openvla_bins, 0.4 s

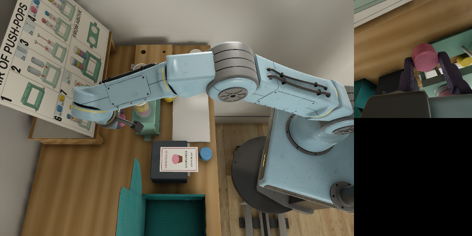R -184 21 773, 10 29 95, 13 -95 28, 39. Base. Camera 813, -2 -40 -92

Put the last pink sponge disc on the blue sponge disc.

134 80 78 120 124 128 125 128 128 128
